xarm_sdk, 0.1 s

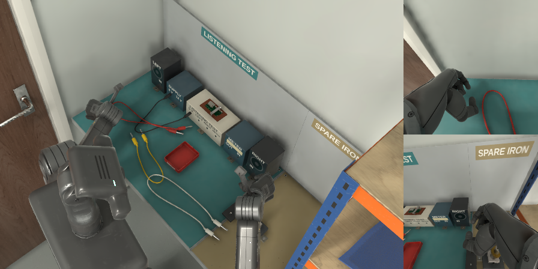R 512 37 1001, 6 64 -77, 100 -9 0, 10, tips 18 29 107, 18 65 108, 6 43 74, -10 40 66, -22 39 60. L 270 639 836, 40 26 -88, 56 -83 0, 10, tips 17 -29 106, 17 -65 108, 7 -43 74, -10 -40 66, -21 -39 60. Base. Camera -63 -465 2311, 34 46 -82, 85 -53 5
right.set_servo_cartesian([511.9, 37.1, 1000.6, -179.8, -39.9, 84.5])
right.set_gripper_position(90)
right.move_thumb(17.7, 28.8, 106.7)
right.move_index(17.9, 64.5, 108.0)
right.move_middle(6.3, 43.3, 74.2)
right.move_ring(-10.0, 40.4, 65.9)
right.move_little(-21.7, 39.1, 59.7)
left.set_servo_cartesian([269.7, 639.2, 836.4, 179.8, -28.4, 34.0])
left.set_gripper_position(92)
left.move_thumb(17.3, -28.9, 106.4)
left.move_index(17.4, -65.2, 107.8)
left.move_middle(6.7, -43.2, 73.8)
left.move_ring(-9.8, -40.3, 66.0)
left.move_little(-21.1, -38.8, 59.7)
base.move(0.0, 0.0, 0.0)

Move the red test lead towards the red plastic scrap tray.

right.set_servo_cartesian([512.3, 37.3, 1000.5, -179.7, -39.9, 84.5])
right.set_gripper_position(93)
right.move_thumb(17.7, 28.3, 106.2)
right.move_index(17.9, 64.6, 108.0)
right.move_middle(6.1, 43.4, 74.9)
right.move_ring(-10.1, 40.8, 65.9)
right.move_little(-21.1, 39.1, 60.3)
left.set_servo_cartesian([286.7, 651.1, 823.8, 179.6, -26.2, 39.6])
left.set_gripper_position(93)
left.move_thumb(17.3, -28.4, 105.9)
left.move_index(17.2, -65.8, 108.1)
left.move_middle(6.7, -43.3, 74.0)
left.move_little(-20.9, -38.8, 59.8)
base.move(0.1, 0.0, 0.0)
